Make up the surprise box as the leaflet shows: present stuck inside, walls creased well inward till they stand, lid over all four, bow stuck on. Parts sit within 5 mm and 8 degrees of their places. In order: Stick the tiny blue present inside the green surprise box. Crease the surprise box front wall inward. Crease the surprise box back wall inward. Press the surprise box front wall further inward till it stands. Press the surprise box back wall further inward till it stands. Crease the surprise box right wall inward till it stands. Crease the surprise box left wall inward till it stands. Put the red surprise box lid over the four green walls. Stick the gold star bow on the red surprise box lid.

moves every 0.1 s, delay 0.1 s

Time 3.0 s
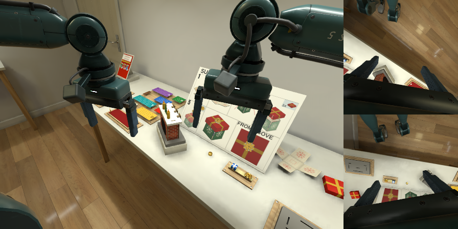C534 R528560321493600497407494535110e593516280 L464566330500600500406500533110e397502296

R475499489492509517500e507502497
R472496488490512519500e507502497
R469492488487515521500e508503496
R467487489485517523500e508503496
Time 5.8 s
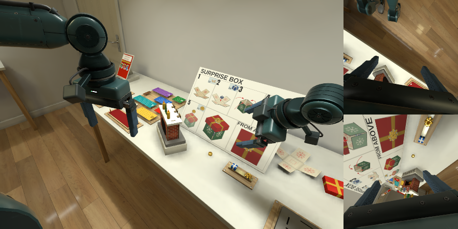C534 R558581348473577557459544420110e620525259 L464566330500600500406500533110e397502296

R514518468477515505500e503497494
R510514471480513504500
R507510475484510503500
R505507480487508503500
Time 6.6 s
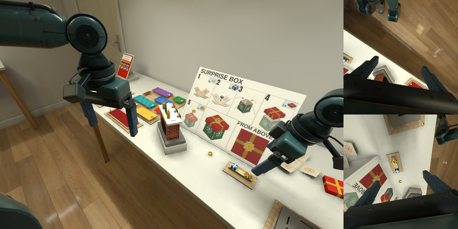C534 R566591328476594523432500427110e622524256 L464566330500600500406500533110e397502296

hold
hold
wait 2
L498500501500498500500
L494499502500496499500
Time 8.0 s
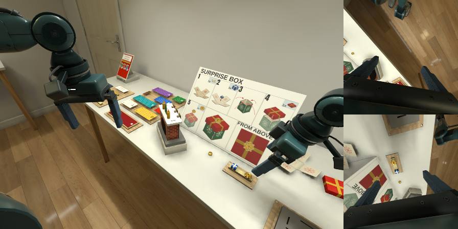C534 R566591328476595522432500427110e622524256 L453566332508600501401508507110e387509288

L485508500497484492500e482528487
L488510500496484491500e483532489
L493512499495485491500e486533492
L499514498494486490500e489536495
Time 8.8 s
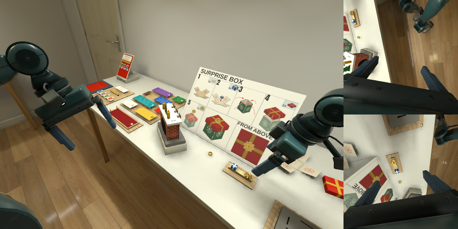C534 R566591328476595522432500427110e622524256 L450575332537593496413533463110e377537283

L532513495491496491500e510533517
L538509495492499493500e515529524
L543507493492501495500e521529530
L545504492493503497500e524523532
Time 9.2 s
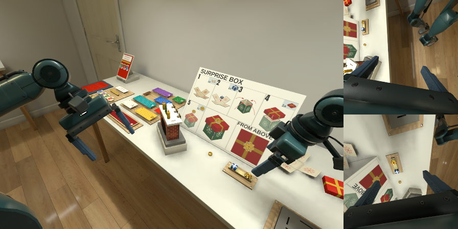C534 R566591328476595522432500427110e622524256 L464580330548587486419537455110e381553290

L546502489494505498500e528518533
L546499487496506500500e533513535
L545497485497507502500e535505535
L543496484499508505500e536496535
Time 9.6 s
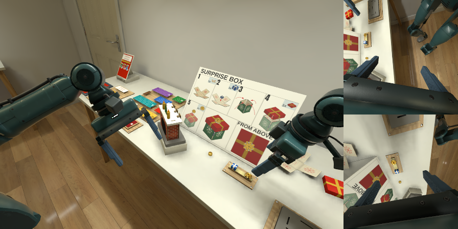C534 R566591328476595522432500427110e622524256 L483580325547585476416535458110e393561305

L539496483501508507500e537490533
L535497482503507508500e538486530
L530497483504506509500e536482526
L526498484505506509500e534478522
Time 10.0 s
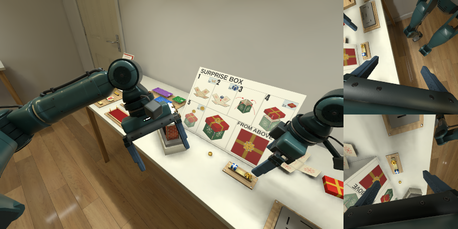C534 R566591328476595522432500427110e622524256 L499579317535590473409526468110e409558319

L521498486507505510500e533475519
Re500498500 L517500488508504510500e531474516
L514500490508504510500e529475512
R500499500e500498500 L511500492508503509500e527474509
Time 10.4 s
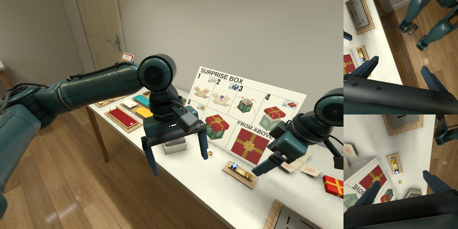C534 R566591328476595522432500427110e622524256 L507579312520596481404515476110e423548327

L508501495509502509500e523474506
L505501497508501508500e520475503
L503501497507501507500e517481502
L503500498506500506500
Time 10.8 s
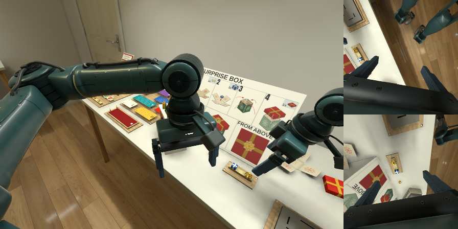C534 R566591328476595522432500427110e622524256 L510579310507599492402505480110e433536330

L502500500506500504500e512485500
L501501500504500503500
L500500500503500502500
hold
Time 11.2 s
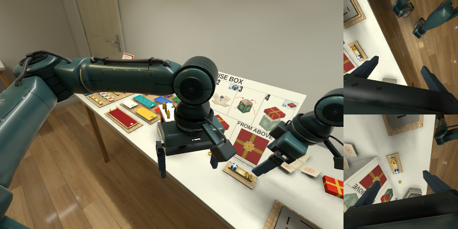C534 R566591328476595522432500427110e622524256 L511579309501600499402500481110e438531330

hold
R494509510500500500460 L500507500500501500460
R489519521500500500460 L500514500500501500460
R486525525500500500460 L500518500499500500460
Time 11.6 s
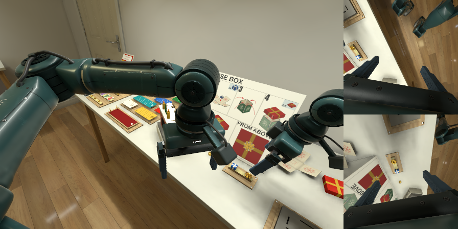C534 R564594331476595522432500427110e621525257 L511581310500600500402500481103e439531330

R487525523 L500517500500500500460
R489524520e485510521 L500517499500500500460
R491524517501501500460 L501516500500500500460
R493524514501501500460 L500516500500500500460
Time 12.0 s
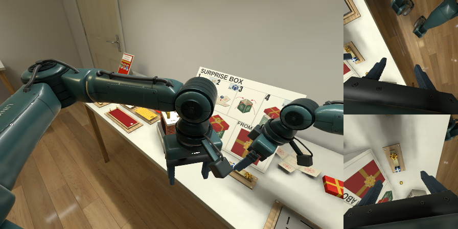C534 R559604340476595522432500427094e614530268 L511588309500600500402500481067e439535331

R495524511500500500460 L500517500500500500460
R497522507500500500460 L500517500500500500460
R498519504500500500460 L500516500500500500460
R499511502500500500465 L500509500500500500464
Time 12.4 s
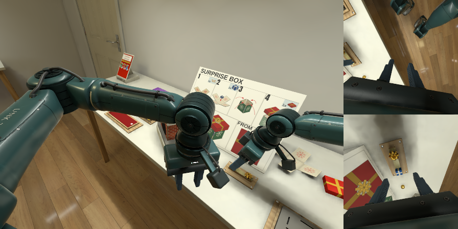C534 R557614344476595522431500427058e610535273 L511595309500600500402500481031e439539331

R500504501
L500500500
hold
hold
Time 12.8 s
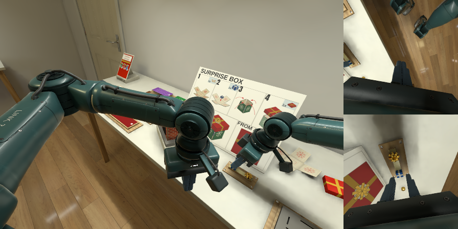C534 R557616344476595522431500427028e610537274 L511597309500600500402500481000e439540331

hold
R499502502
R499504504500499500496
R499508503
R500511501
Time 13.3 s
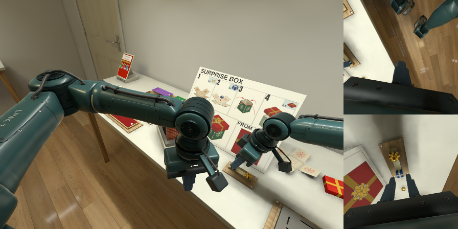C534 R557616345476595522432500427028e609538274 L511597309500600500402500481000e439540331

R500512500501500500496e498503502
R500509500
R500504500500500500500
hold
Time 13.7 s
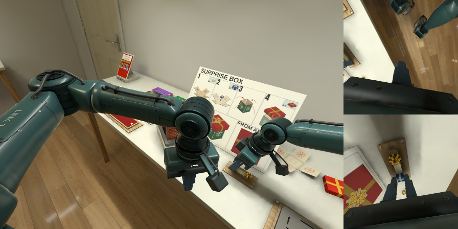C534 R557620345476594523432500427020e608539275 L511597309500600500402500481000e439540331

R500500500
R500501500500500500496
hold
R500500500500500500496
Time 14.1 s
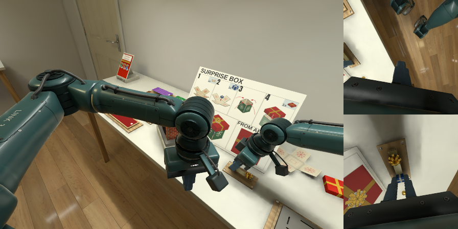C534 R557621345476594522432500427018e608539275 L511597309500600500402500481000e439540331

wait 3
R500495500
R502488499
R515479493500501500500
R529474486500503500500
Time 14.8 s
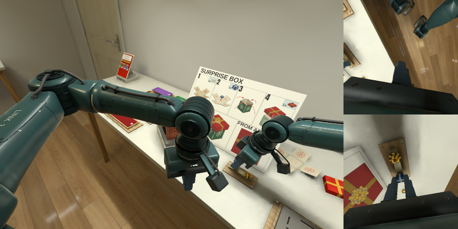C534 R557617345476594522432500427017e609538274 L511597309500600500402500481000e439540331

R538474482500504500500e525484471
R541476481500505500500e525485467
R543481483500506500500e523491467
R545486486499507500500e519496470
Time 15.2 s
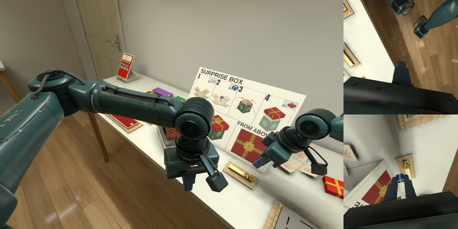C534 R574607338478594524427501431017e619533263 L511597309500600500402500481000e439541331

R547492493499507500500e514501477
R549499500500506500500e510503483
R547507510500506500500
R545512518500507500500
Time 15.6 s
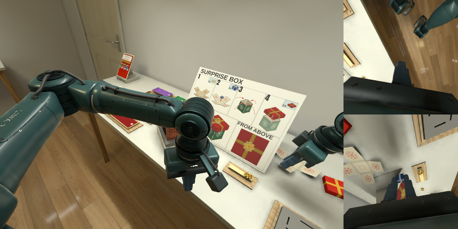C534 R593605336480594526421500438017e625532252 L511597309500600500402500481000e439541331

R540514525500507500500
R536516528500506499500
R531516528501504499500
R527515526
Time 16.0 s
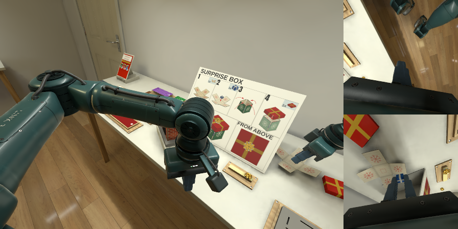C534 R610611346482595527416499446017e623538257 L511597309500600500402500481000e439541331

R523513524
R518512520
R510508512
R504503504500501500500
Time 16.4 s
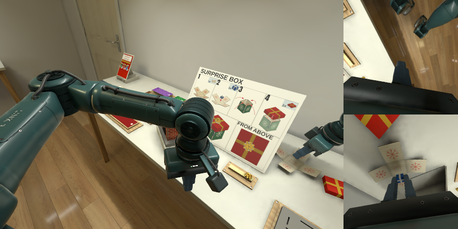C534 R618617355482594528416500446017e616546267 L511597309500600500402500481000e439541331

R501499501
hold
hold
R500509500e498501501
R500517499
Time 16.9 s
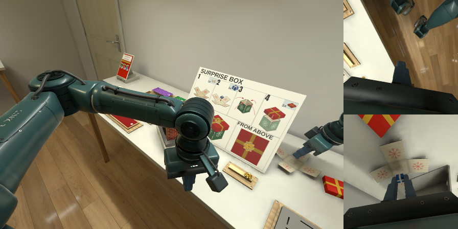C534 R619617355482594528415500447017e615547268 L511597309500600500402500481000e439541331

R500519499
R500515500
R500510500
R500507500
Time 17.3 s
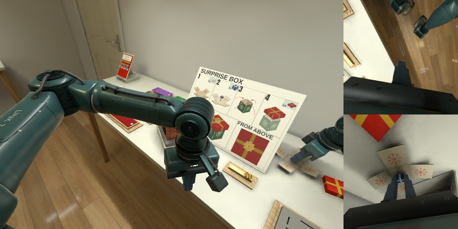C534 R619623355482594528415499447017e614550269 L511597309500600500402500481000e439540331

hold
hold
hold
R500498500
R500495500
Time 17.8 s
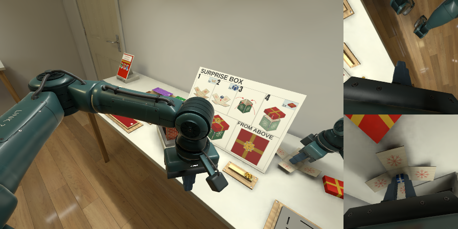C534 R619625355482594528415500447017e614551269 L511597309500600500402500481000e439541331

R500494501
hold
hold
hold
R505492483
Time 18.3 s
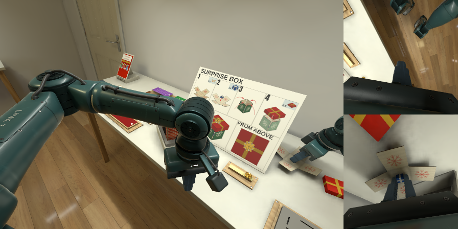C534 R619623355482594528415500447017e614550269 L511597309500600500402500481000e439540331

R508485466
R507480457500502500500e533475455
R499480458499504501500
R489480461499505501500
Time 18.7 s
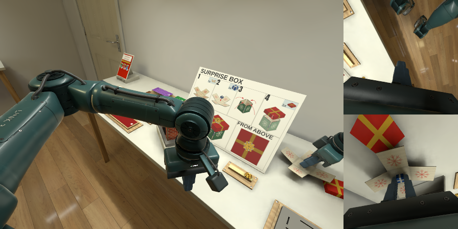C534 R621619344483594528415500448017e623544257 L511597309500600500402500481000e439541331

R480482463500506500500
R472483468500506500500e511484468
R466485473499506501500e506485477
R461489478499506501500
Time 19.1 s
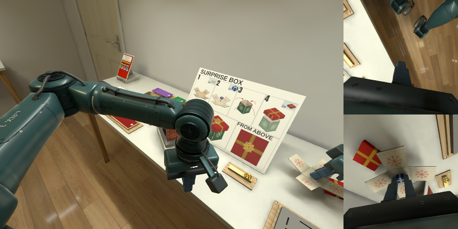C534 R614611329485594530411500455017e630537241 L511598309500600500402500481000e439541331

R459491483499506500500
R457493487500506500500
R455496490500506500500
R454499491500507500500e494491515
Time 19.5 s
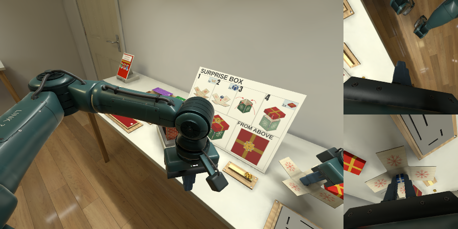C534 R597606321488594531407500463017e631532238 L511597309500600500402500481000e439540331

R454501493500507501500e492491520
R454504494500506501500
R455508494499506501500
R456511494500506500500
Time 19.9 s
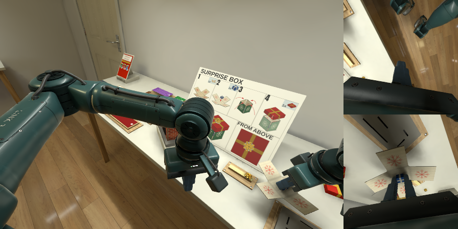C534 R578607318491594532404500472017e628529245 L511597309500600500402500481000e439541331

R457514495500506500500
R460518495500505500500
R465520495500504500500e481508531
R472521496
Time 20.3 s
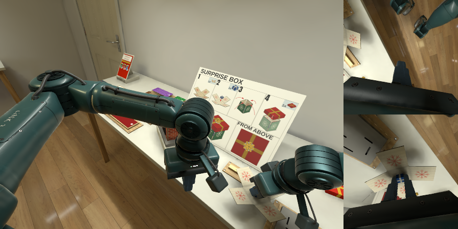C534 R562611316493594533402500479017e621531259 L511597309500600500402500481000e439541331

R478521497
R484519498
R488516499
R494509499
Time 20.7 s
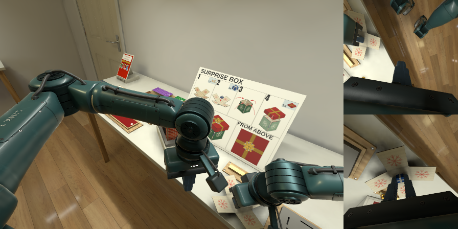C534 R550621314494594533402500482017e615536268 L511597309500600500402500481000e439541331

hold
R500500500
R500500500
hold
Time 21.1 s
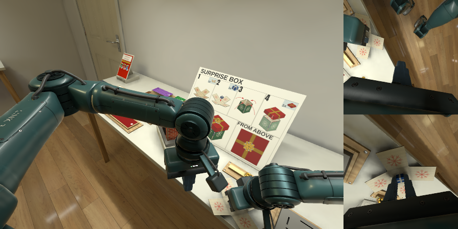C534 R548623314494594533402500482017e614538269 L511597309500600500402500481000e439541331

R500503500
R500506500500501500510
hold
hold
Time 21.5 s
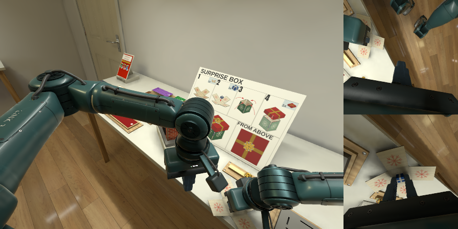C534 R548625314494594533402500483025e614539270 L511597309500600500402500481000e439541331

hold
R500498500
R500488500
R503479501499500500496e503484495 L502502500
R515479502494499499500e504479492 L510512499
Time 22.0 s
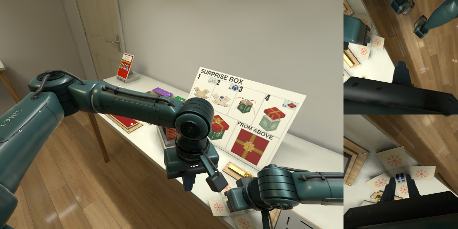C534 R548623314494594533402500483027e614538269 L511597309500600500402500481000e439541331

R528486504488499498496 L519524499
R537494506485500497500 L524530499e527513501
R539499507485500497496 L523532499e525514500
R539501507485499497500 L520533499
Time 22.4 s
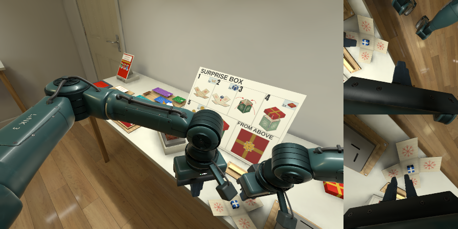C534 R558617316497598519402500482020e616531266 L518605309500600499402499481000e446545332

R536501505485499498496 L516532499
R523501503490499499500 L510520499
R508500501497500499497
R500500500500500499500 L500500500
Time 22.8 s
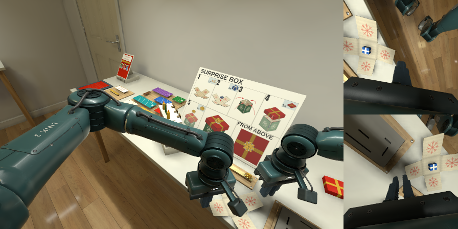C534 R572617318499600500402499481012e617532265 L524617308500600499402499481000e454551331

R499500500500500500497
hold
hold
R499508500 L502507500500501500500
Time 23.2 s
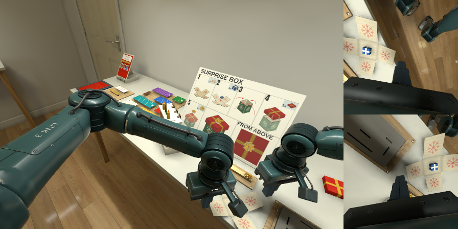C534 R572617318499600500402499481000e617532265 L525617308500600499402500481000e454551331

R498516499 L504515499
R498521499 L504521499500502500500
R498519500 L502519499
R497512500 L503512500
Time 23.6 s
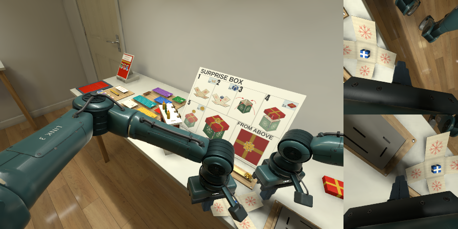C534 R572623318499600500402499481000e616535266 L526623308500600499402500483000e455554330

R495504500 L504504501
R496497499 L504497501
R496494499 L504494500
R496491499500501502500 L505492500501500498500
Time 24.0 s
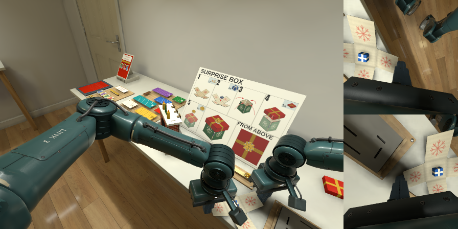C534 R570625318499600500402499481000e615537267 L527625308500600499401500483000e456556330

R494491499499500505500e502496497 L506491501501500495500
R492491499498500510500e506501493 L508490502502500489500
R490491499497500515500e510506488 L510491502503500485500
R488492498497500518500e510510488 L512493503503500483500e480501501
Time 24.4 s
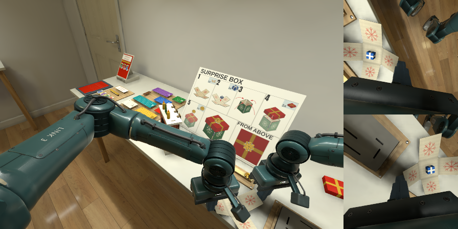C534 R568622317495600499402495481000e617536266 L529622309505600501402505483000e454555331

R486493497497500518500 L514494503503500482500
R485494497497500517500 L515494503503500482500
R485496497497500517500 L515496502503500483500
R486498498497500518500 L515498503503500483500
